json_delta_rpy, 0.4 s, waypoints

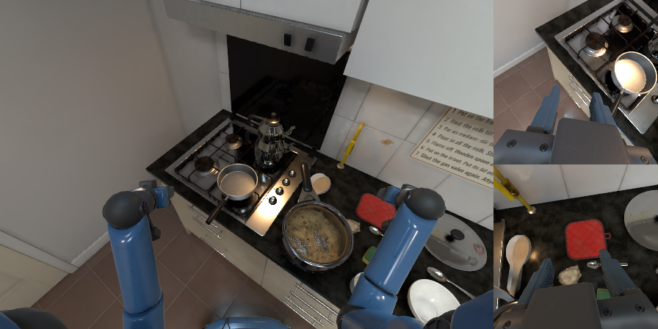R 484 -482 289, 53 -32 -78, -53 -85 -1, 70. L 470 259 348, 67 6 -74, 10 -100 0, 46. Base. Head 0 50. Camera 107 -1 911, 64 0 -77, 0 -100 0

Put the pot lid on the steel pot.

{"right": {"position": {"x": -36.3, "y": -145.7, "z": -62.0}, "rotation": {"roll": 0.5, "pitch": 1.6, "yaw": -9.6}}, "left": {"position": {"x": 0.1, "y": 0.4, "z": -0.1}}, "base": {"forward": 0.0, "left": 0.2, "turn_left": 0.0}, "head": {"pan": 0.2, "tilt": -0.1}}
